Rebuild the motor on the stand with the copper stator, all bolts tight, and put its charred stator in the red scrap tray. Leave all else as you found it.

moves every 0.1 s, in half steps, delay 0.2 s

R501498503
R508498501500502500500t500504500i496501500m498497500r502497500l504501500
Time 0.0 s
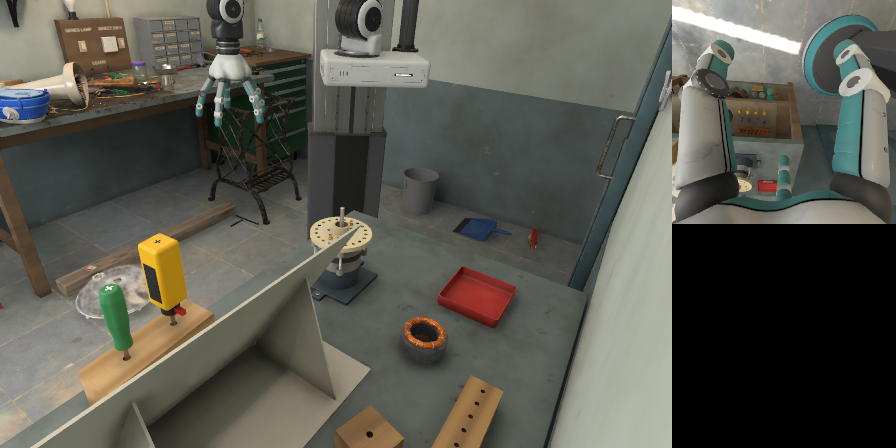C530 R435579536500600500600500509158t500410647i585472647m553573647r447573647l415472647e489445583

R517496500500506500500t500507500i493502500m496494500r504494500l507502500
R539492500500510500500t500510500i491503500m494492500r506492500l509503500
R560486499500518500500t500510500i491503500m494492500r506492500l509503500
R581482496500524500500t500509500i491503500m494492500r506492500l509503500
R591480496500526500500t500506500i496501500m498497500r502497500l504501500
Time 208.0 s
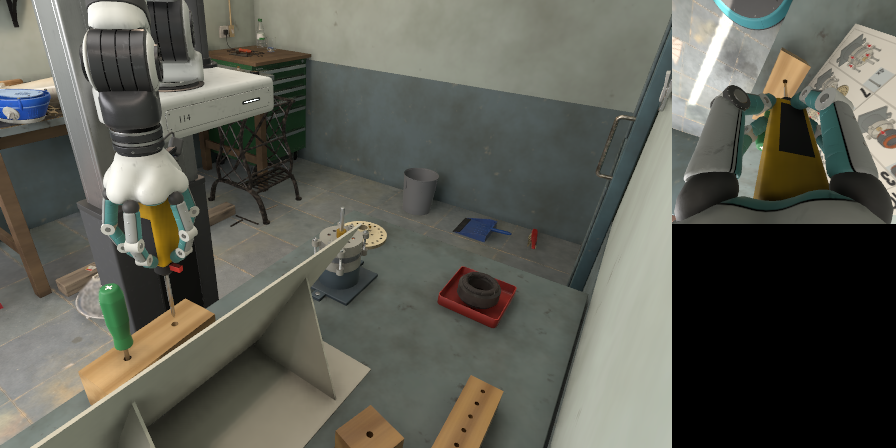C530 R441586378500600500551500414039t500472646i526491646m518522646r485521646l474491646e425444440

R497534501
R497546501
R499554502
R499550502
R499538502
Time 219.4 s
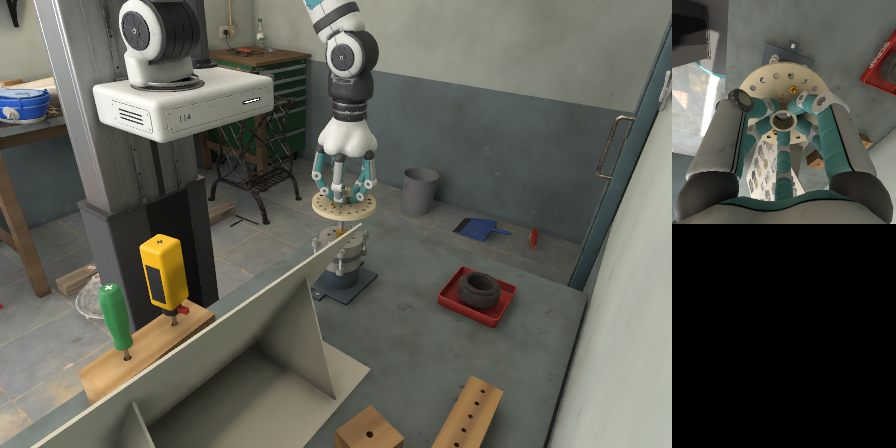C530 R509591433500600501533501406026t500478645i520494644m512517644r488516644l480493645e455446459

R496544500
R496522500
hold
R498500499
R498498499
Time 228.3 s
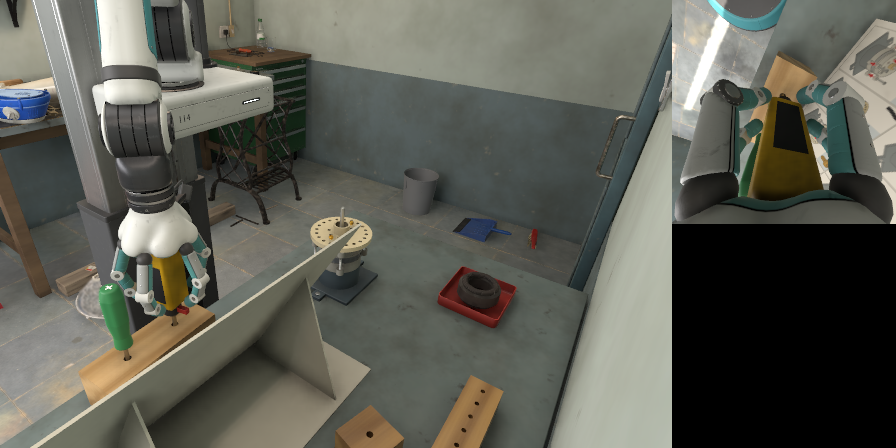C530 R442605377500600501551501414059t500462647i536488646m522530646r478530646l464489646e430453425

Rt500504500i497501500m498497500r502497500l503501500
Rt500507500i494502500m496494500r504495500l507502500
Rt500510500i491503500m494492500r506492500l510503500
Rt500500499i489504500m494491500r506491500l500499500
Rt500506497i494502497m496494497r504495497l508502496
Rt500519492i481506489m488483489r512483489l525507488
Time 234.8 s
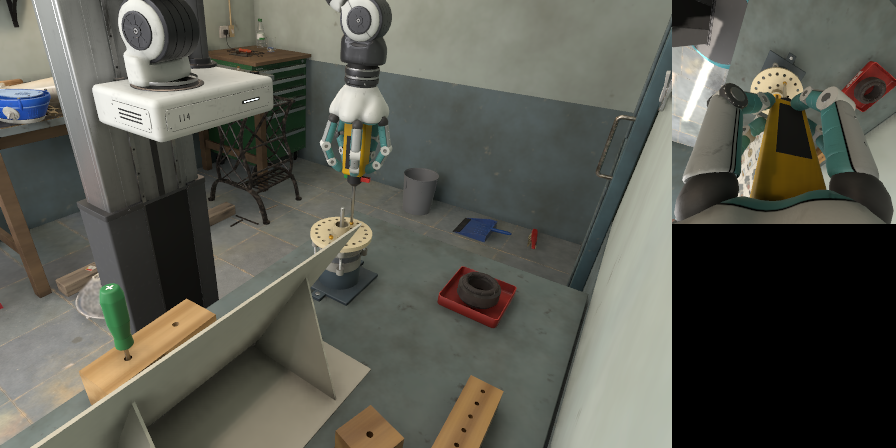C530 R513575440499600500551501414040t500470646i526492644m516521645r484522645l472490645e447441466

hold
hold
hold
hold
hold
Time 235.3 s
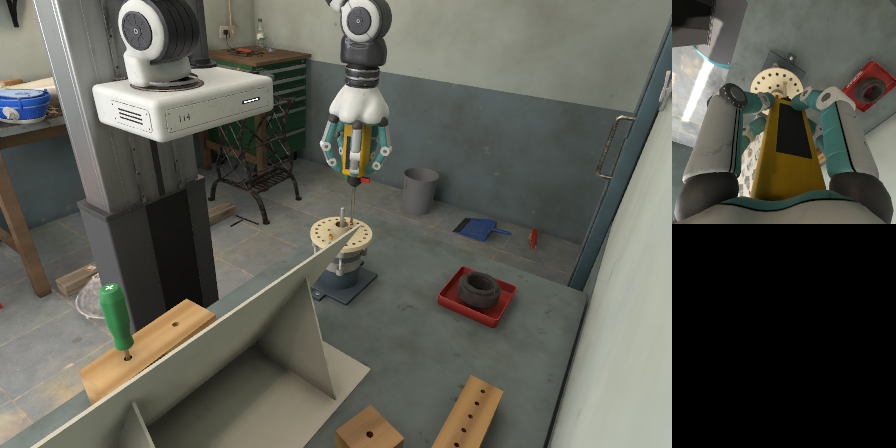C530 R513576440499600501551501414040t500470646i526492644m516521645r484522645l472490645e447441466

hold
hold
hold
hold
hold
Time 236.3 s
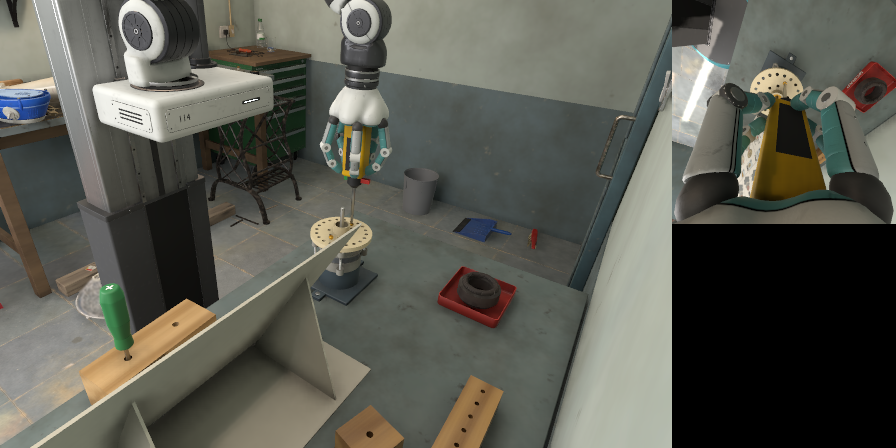C530 R513576440499600500552501415040t500470646i526491644m516521645r485522645l472490645e447442466

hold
R496510499500498500500
R496502499500494500500
R496496499500494500500
R496490500500492500500
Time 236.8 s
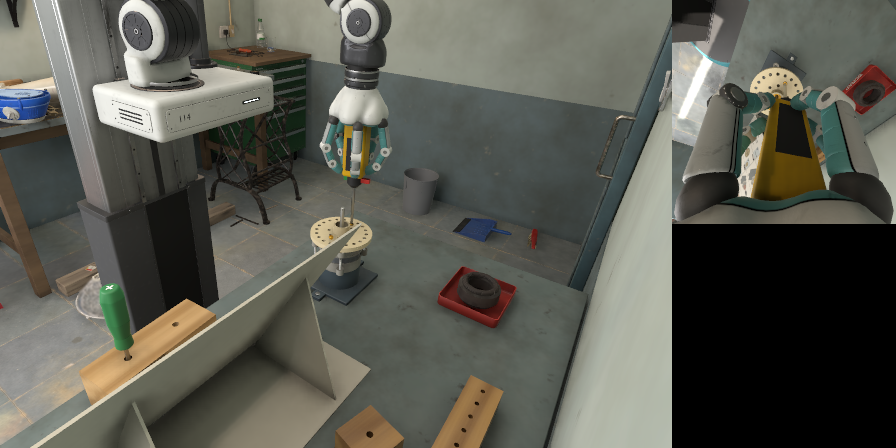C530 R513576440499600500556501417040t500470646i526491644m516521645r485522645l472490645e447441466

R496486500500486500500
R496484499500482500500i466510476m479471475l536514474
R496488499500486500500
R496488499500490500500
R490480498
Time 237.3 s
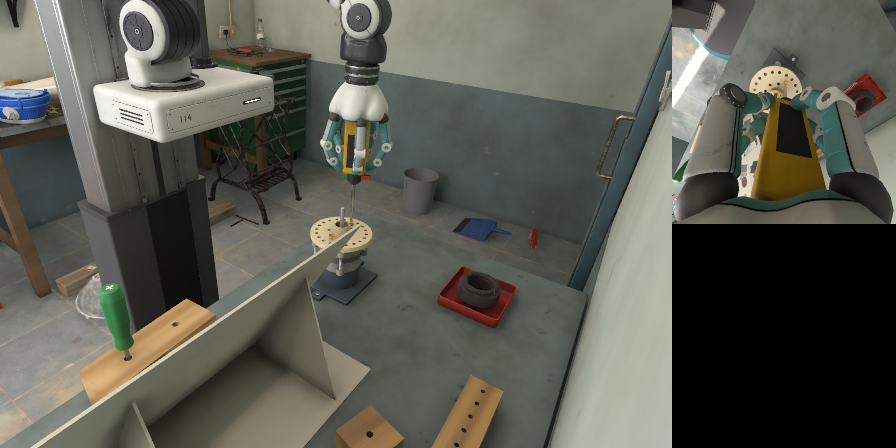C530 R513574440499600500565501424040t500470646i526491644m516521645r485522645l472490645e445441466

R479476499
R455482496
R437492491
R443496474
R466498455
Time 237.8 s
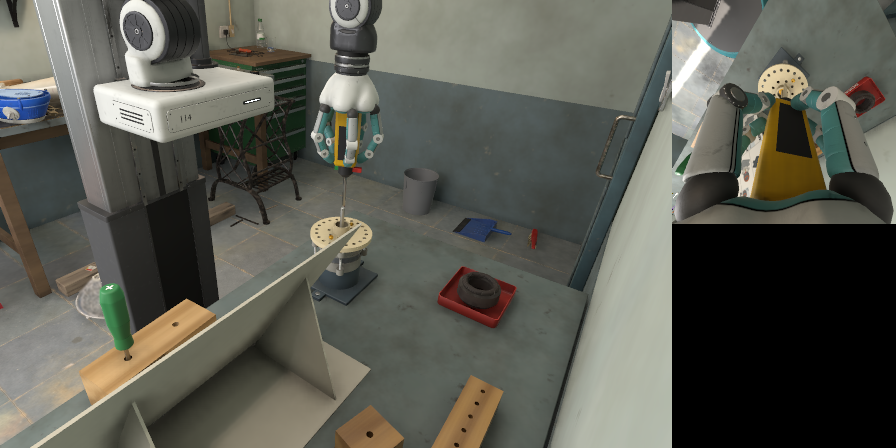C530 R505571439499600500567501426040t500470646i526491644m516521645r485522645l472490645e437438469

R492498441
R508500439m479470475r522471475l535515474
R510502457
R504506478
R500502494
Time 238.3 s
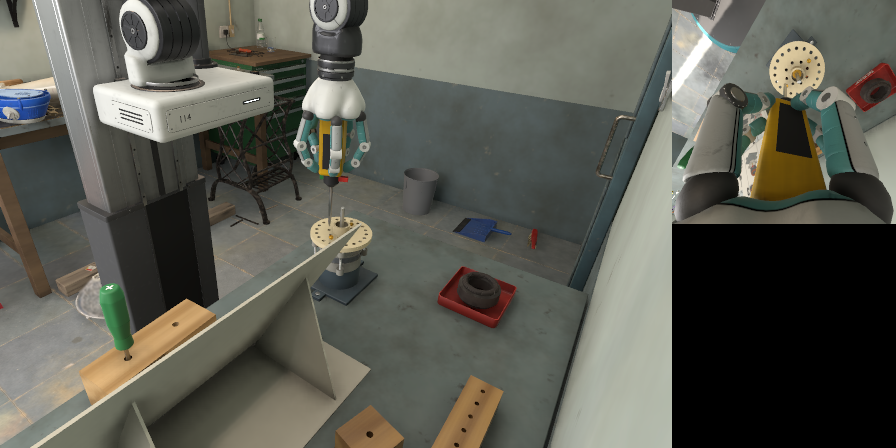C530 R502571426499600501567502426040t500470645i526491644m516521645r485523645l472490645e439439464

hold
hold
hold
hold
R496506499
R496512499
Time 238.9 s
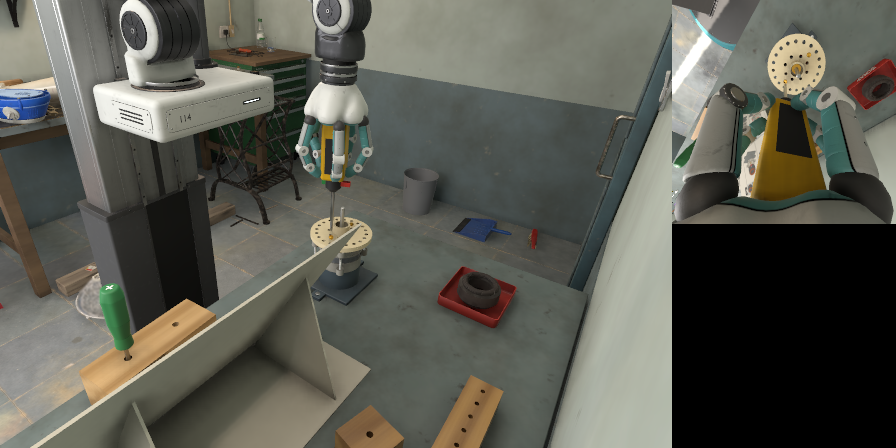C530 R503572426498600500567501426040t500470645i526491644m517521645r485523645l472490645e440439463

R498512499
R497510501i466509476m479470475r522471475l535516474
R497512501
R496514500
R496520500
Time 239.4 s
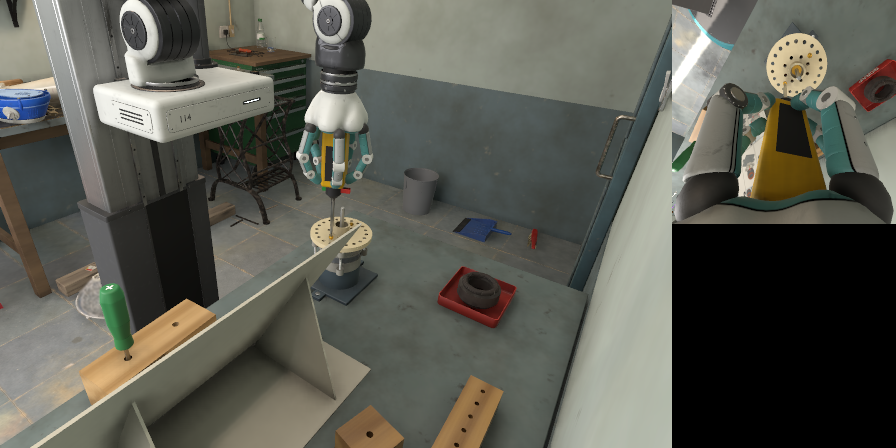C530 R503575426498600500567501426040t500470646i526491644m517521645r485523645l472491645e442440462

R498526499i467511476m478471475r520470475l536512474
R498526499
hold
R496526500
hold
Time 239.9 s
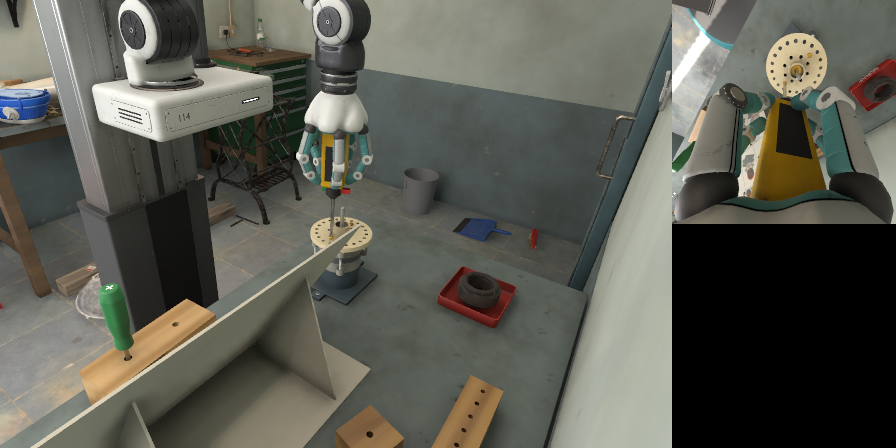C530 R503575426499600500567501426040t500470645i526491644m516521645r485522645l473490645e443441462

hold
hold
hold
hold
hold
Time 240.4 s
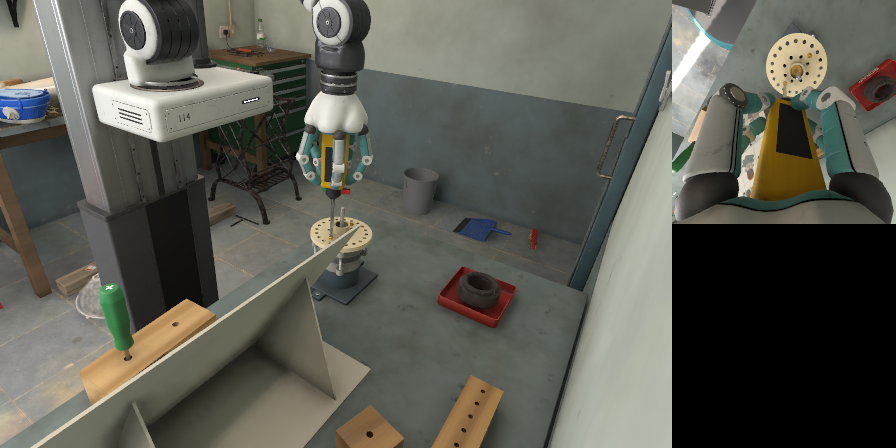C530 R503576426499600500567501426040t500470645i526491644m516521645r485522645l473490645e443441462

hold
hold
hold
hold
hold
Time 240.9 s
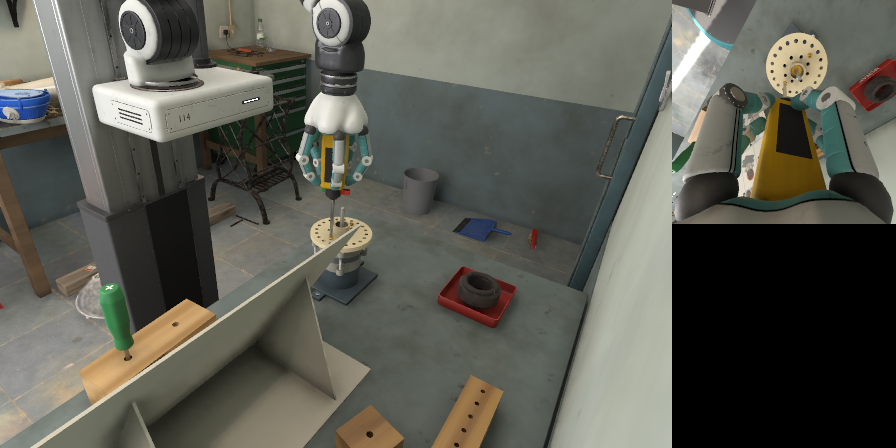C530 R503576426499600500567501426040t500470645i526491644m516521645r485522645l473490645e443441462

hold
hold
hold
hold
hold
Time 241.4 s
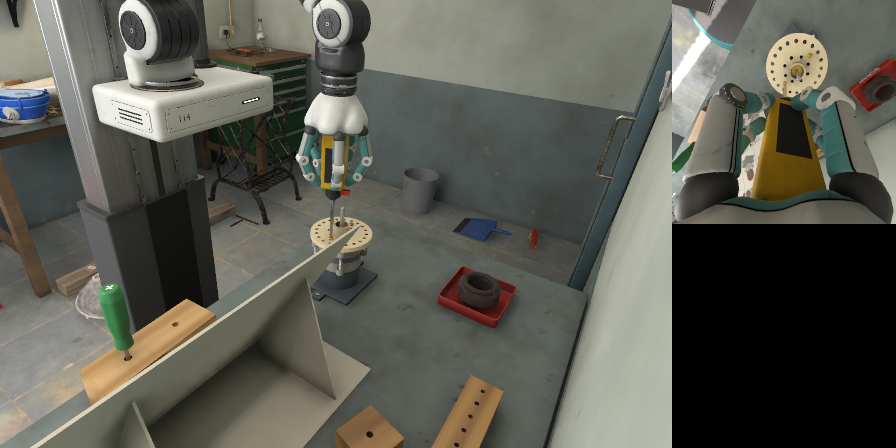C530 R503576426499600500567501426040t500470645i526491644m516521645r485522645l473490645e443441462

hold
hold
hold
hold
R497512501500500500500
R497504501500496500500
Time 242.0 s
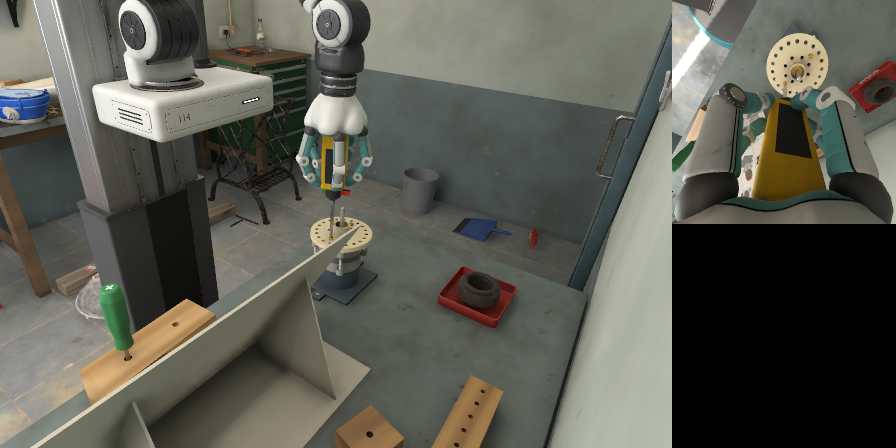C530 R503576426499600500568501427040t500470646i526491644m517521645r485523645l472491645e443441462

R497498501500494500500
R496494500500492500500
R496490499500488500500
R496486499500484500500
R496486499500486500500r521471475l536514474
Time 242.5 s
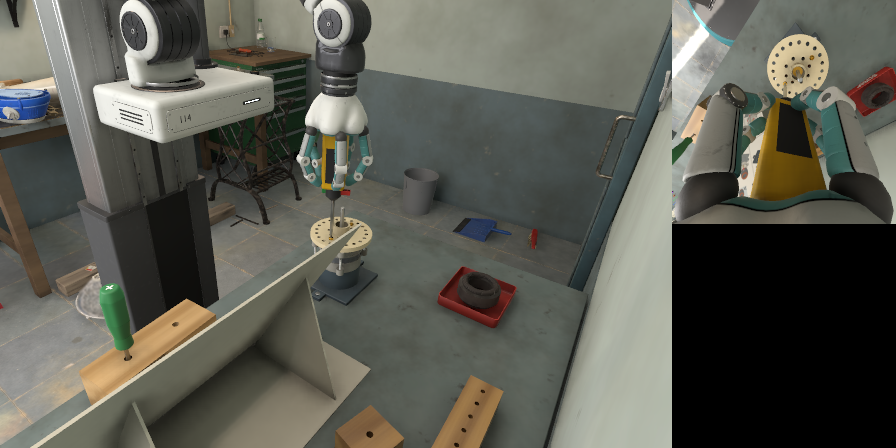C530 R503576426498600500573501432040t500470645i526492644m516521645r485522645l473490645e442440462

R496486500500490500500
R496474499500494500500
R493460495
R475458482500504500500
R454464468500508500500
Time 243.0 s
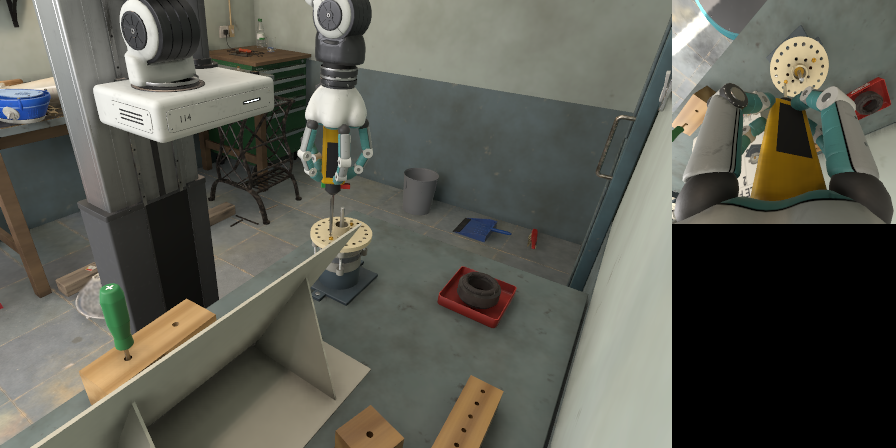C530 R503571425498600500580501439040t500470645i526492644m516521645r485522645l473490645e438439464

R436476450500510500500
R425486439500514500500
R417496437500516500500i466510476m479470475r522471475l535515474
R415502436500514500500
R417508437500514500500
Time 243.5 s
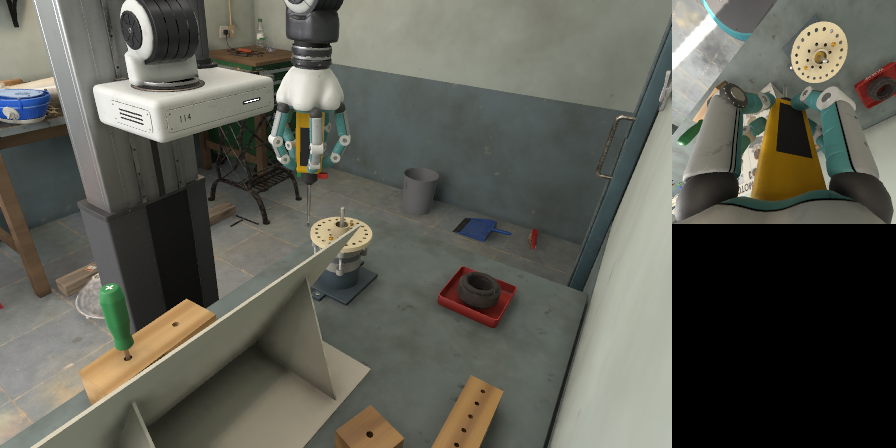C530 R488565414499600500574501432040t500470645i526492644m516521645r485522645l473490645e429437465

R417512437499514502500
R417514437499514502500
R419518437497516501500
R420522435497516501500
R421526438499514502500
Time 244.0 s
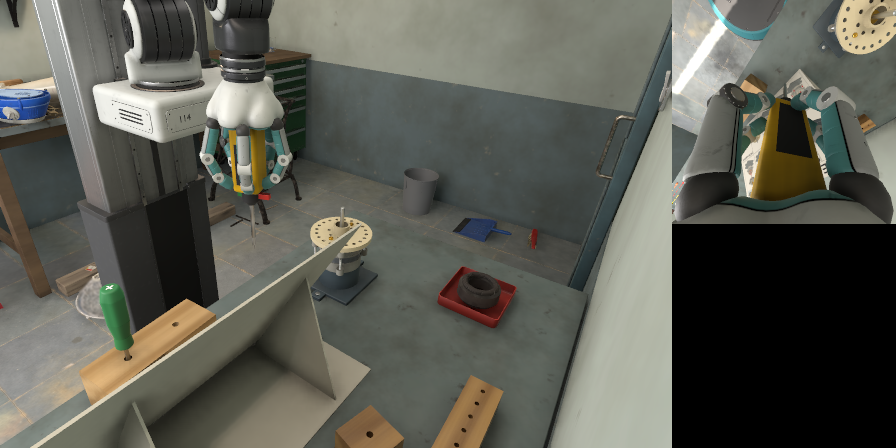C530 R466568397499600501564502423040t500470645i526491644m517521645r485523645l472490645e426437460

R421532438499514502500
R426536442497514501500
R439544453497510501500
R453548465499508502500
R474542479
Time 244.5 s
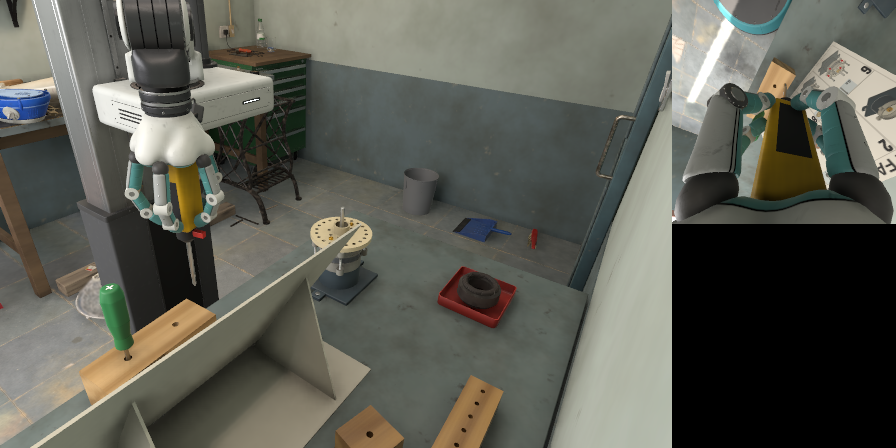C530 R446577381499600501553501415040t500470645i526491644m517521645r485523645l472490645e425441446

R489530494
R500514500498500499500
hold
Ri466509476m479470475l535516474
hold
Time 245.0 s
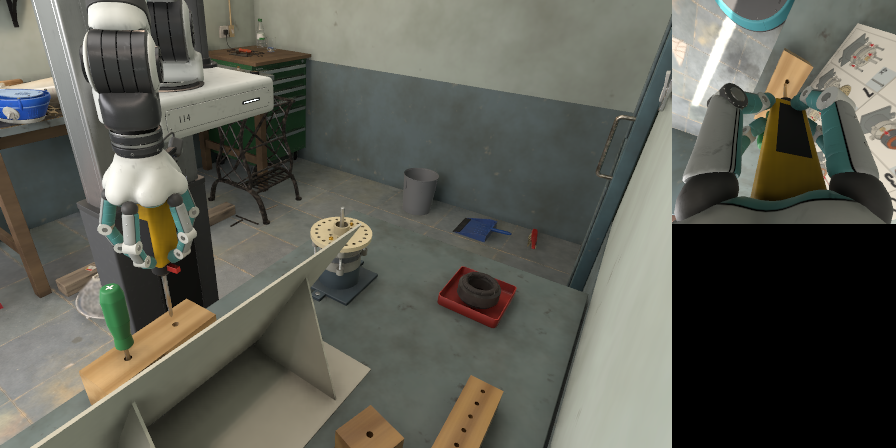C530 R441585377498600501551502414040t500470645i526491644m517521645r485523645l472490645e426444440

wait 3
R500498504
hold
hold
R499496502
hold
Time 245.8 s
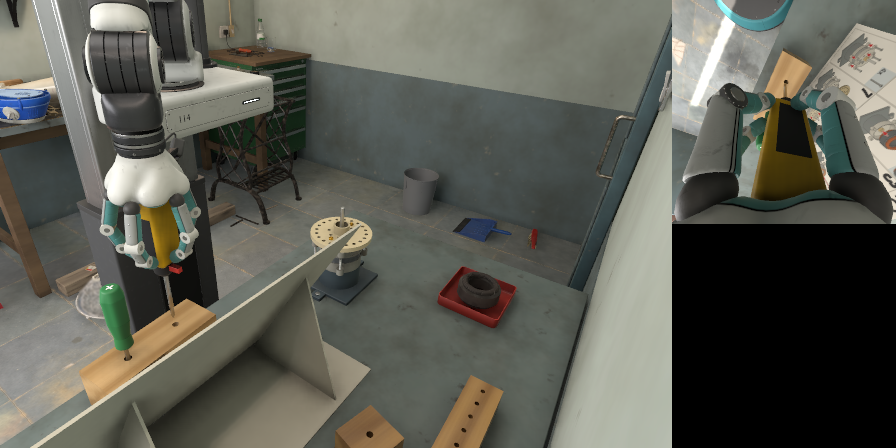C530 R441585378498600501551501414040t500470645i526491644m517521645r485523645l472491645e426444440

R499498502
R500504500
R500512500498500499500
R500524500
R500534500
R500546500
R499554502
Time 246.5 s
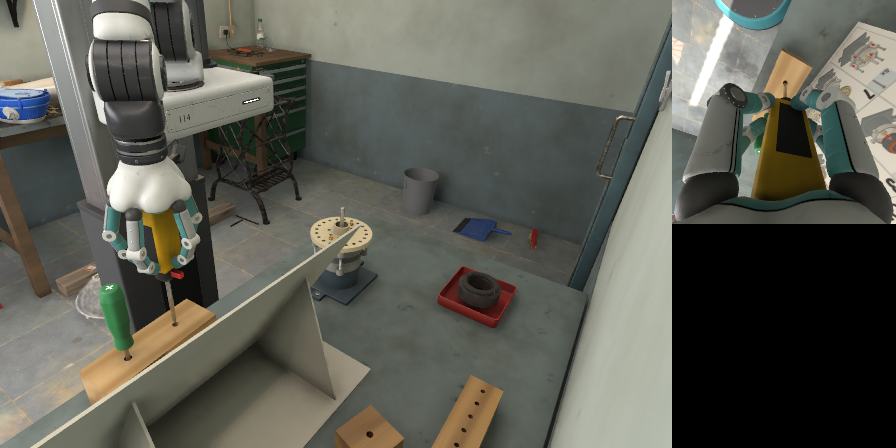C530 R442590377499600500551501414040t500470645i526491644m517521645r485523645l472491645e427446436

R499550502
R497538501
R497526501
R499516502
R499506502
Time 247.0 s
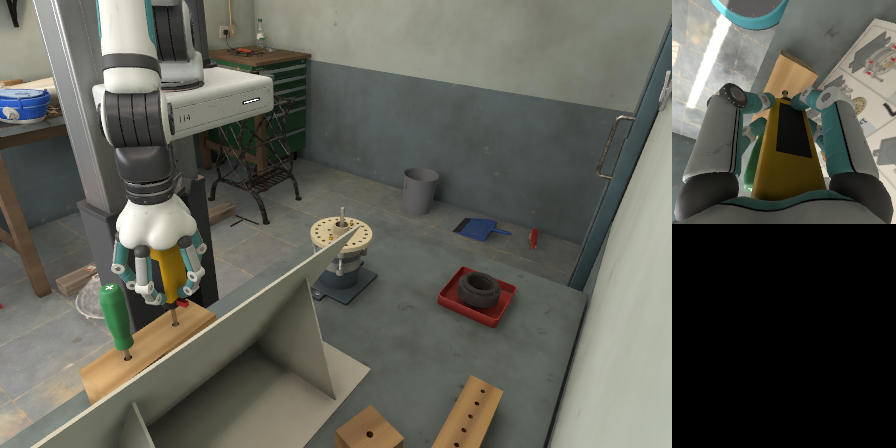C530 R442603377499600500551501414040t500470645i526491644m517521645r485523645l472491645e429453426

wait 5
Rt500527484i467508477m480471476r521472476l534516475
Rt500521490i474506485m485477484r517478484l527512484
Rt500507497i490502496m494491496r506492496l510505496
R499494502t500499500i500501500m499500500r499500500l500500501
R499492502i500500499m500501500l500500499
R499492504t500501499i499500499m499499499r501499499l501501499
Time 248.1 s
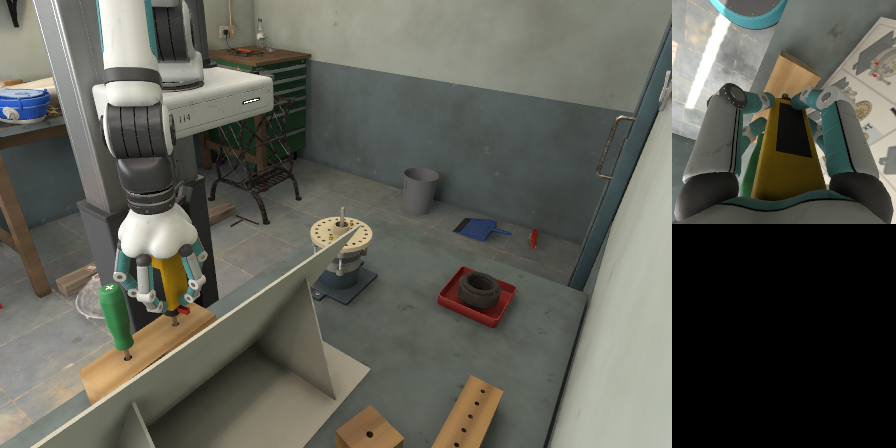C530 R442605377499600500551501414042t500469646i527491645m517522645r485523645l472490646e430453426

R499490504m499499499r501499499l501501499
R497488501t500499499i500500499m500500499r500501499l499500499
R498486499t500495500i505498500m503505500r496505500l495499500
R499486502t500489500i512497501m507510500r492510500l489498500
Rt500491501i511497502m507510501r492509501l491498501
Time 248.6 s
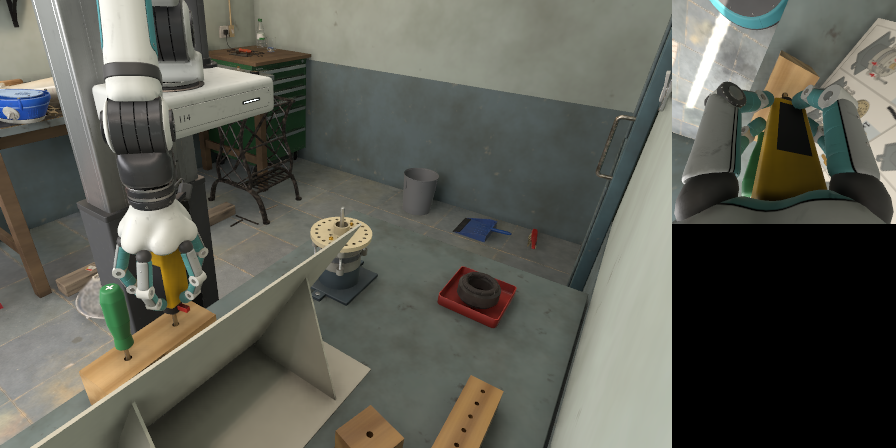C530 R442603377499600500551501414046t500467645i528490645m518524645r483525645l470489646e429452427

Rt500496501m504507501r495506501
Rm501503501r498502501
hold
R497496501
R497488501
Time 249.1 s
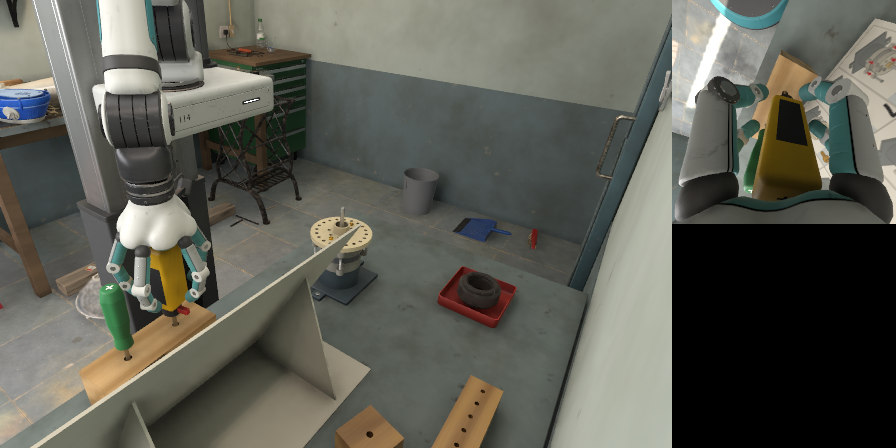C530 R442602377499600500551501414068t500458647i539487646m525534647r475534646l460487646e429452428

R499474502
R500450500
R499428502
R499412502
R499406504t500498500i502499500m501501500r499501500l498499500
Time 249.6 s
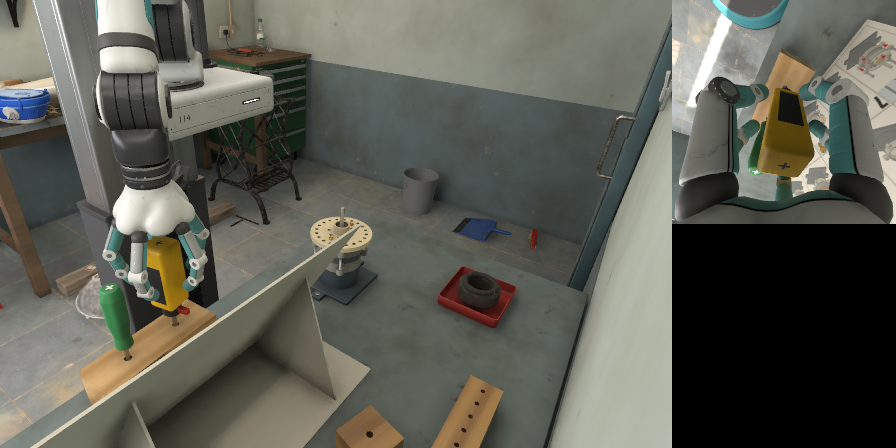C530 R442592377499600500551500414068t500458647i540487646m525534647r475534646l460487646e427447435

R498408510t500495500i505498500m503504500r497504500l495498500
R494416521t500491500i508497500m505507500r495507500l492497500
R487436544t500491500i509497500m506508500r494508500l491497500
R481456568
R477470583i504499500
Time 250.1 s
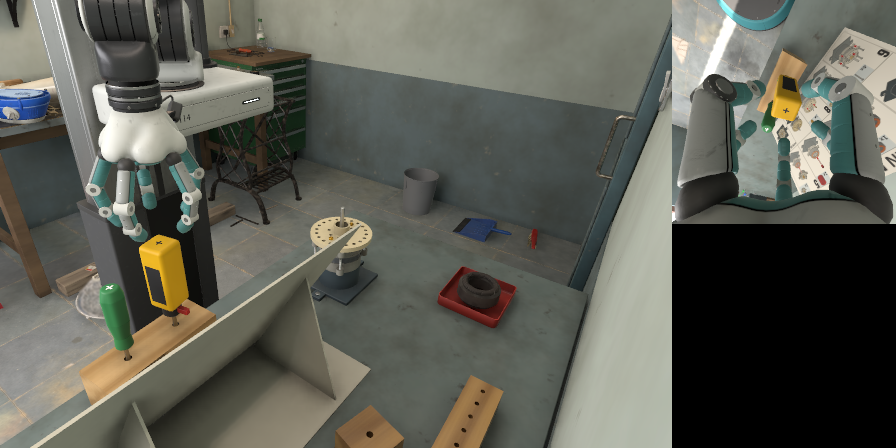C530 R441569382499600499551500414083t500450647i547485646m529540647r471540647l453485647e422438455

R475478589m501501500r499501500
R474482586
R478484575
R484490554
R491494531
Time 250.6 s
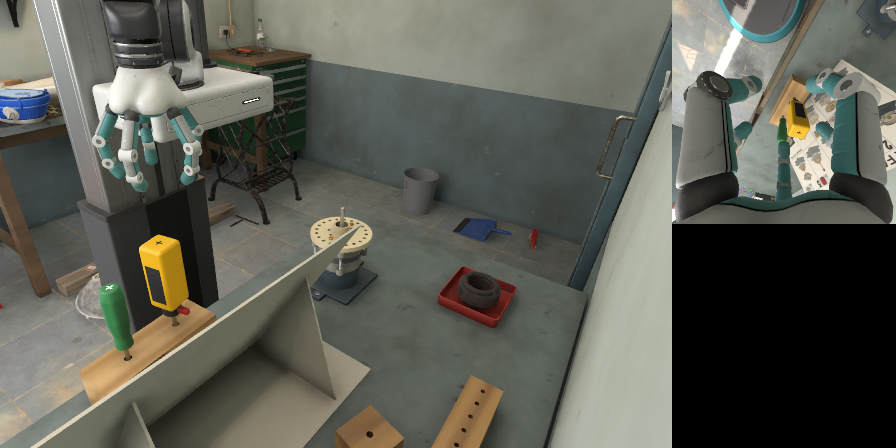C530 R435563404499600499551500414090t500447647i550484646m531543647r469543646l450484646e415435480

R495498513
hold
hold
hold
hold
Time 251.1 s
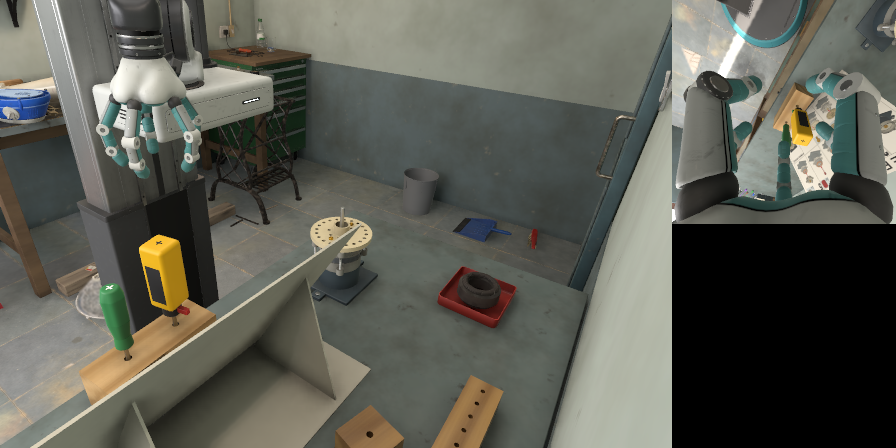C530 R434563409499600500551500414090t500447647i550484646m531543647r469543646l450484646e414435484

hold
hold
R499498497
hold
hold
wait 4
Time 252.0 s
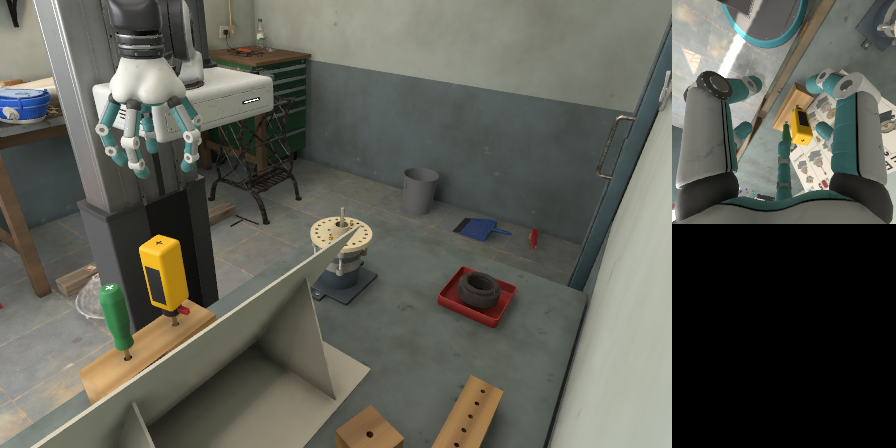C530 R434562409499600500551501414090t500447647i550484646m531543647r469543646l450484646e414435484

hold
hold
hold
hold
hold
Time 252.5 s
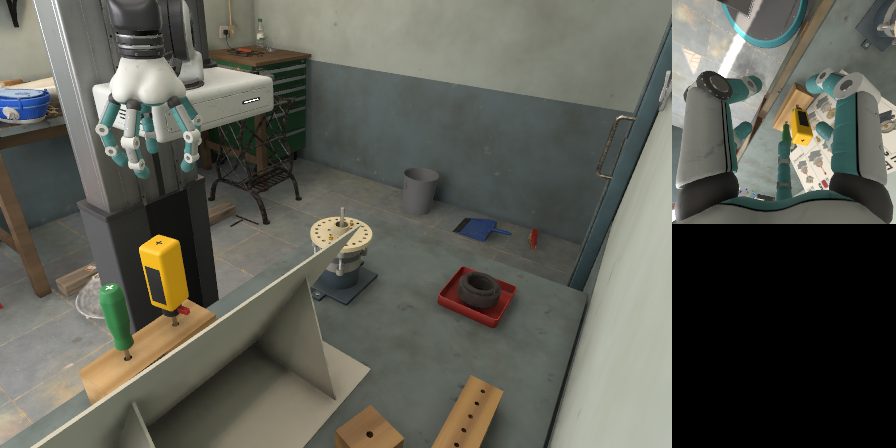C530 R434562409499600500551501414090t500447647i550484646m531543647r469543646l450484646e414435484

done
